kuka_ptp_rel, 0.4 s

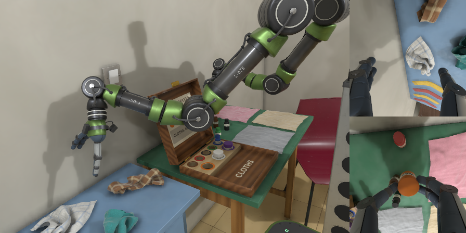R joints 1 27 81 42 -108 95, 618 -159 894, 1 0 -100, 12 -99 0, 35, tips 0 -27 145, 12 26 146, -12 26 147. L joints 41 37 77 -30 -115 -47, 532 686 973, 33 34 -88, -94 6 -33, 126, tips 0 75 145, 12 -74 147, -12 -74 147. Torso joints 625. Base. Camera -220 948 1357, 69 -63 -34, -70 -71 -10

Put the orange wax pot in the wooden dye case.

R: PTP_REL {A1 -4.72, A2 -8.18, A3 13.85, A4 0.77, A5 -1.19, A6 7.51}
R: GRIP(20.7)
